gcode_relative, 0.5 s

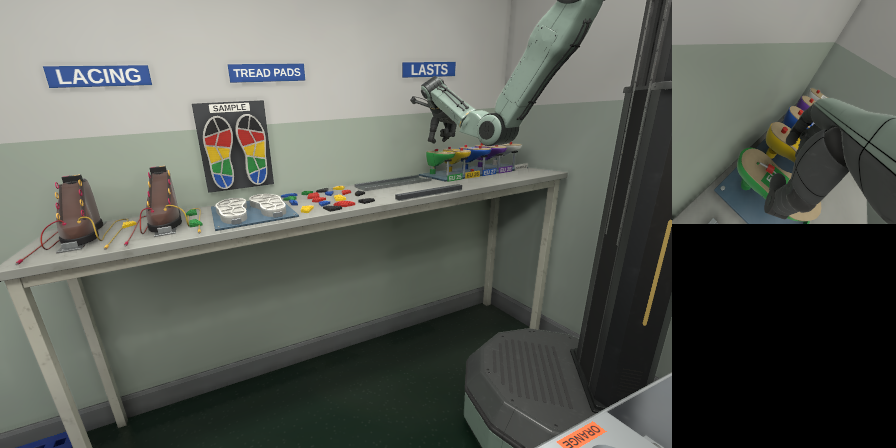R 459 -488 973, 15 -13 -98, -52 -85 4, 32, tips 21 21 133, 21 92 136, 8 52 90, -13 49 80. Base. Camera 292 1085 1111, 38 -87 -31, -92 -38 -7

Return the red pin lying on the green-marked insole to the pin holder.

G91 G1 X5.6 Y-0.7 Z-17.9 A-0.2 B-0.4 C-1.6 S13.3
M100 (thumb) 1.4 11.1 -1.4
M100 (index) 1.6 -10.5 -1.0
